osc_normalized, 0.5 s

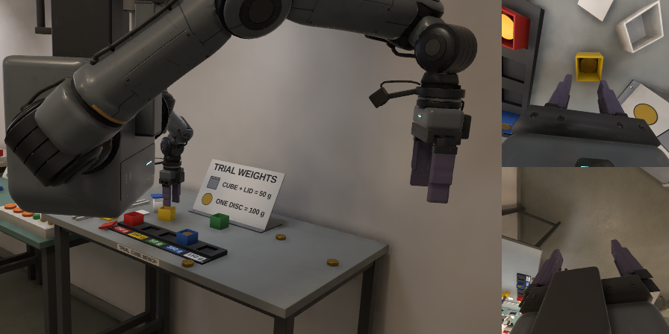R 590 -151 419, 0 0 -100, 0 -100 0, 94. L -41 852 74, 0 0 -100, 34 94 0, 50. Base. Camera 363 -933 595, -6 98 -20, 100 7 5

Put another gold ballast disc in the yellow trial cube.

[0.000, 0.000, 0.000, 0.000, 0.000, 0.000, -1.00, 0.644, -0.347, 0.041, -0.004, 0.002, 0.028, -0.05, 0.000, 0.000, 0.000]
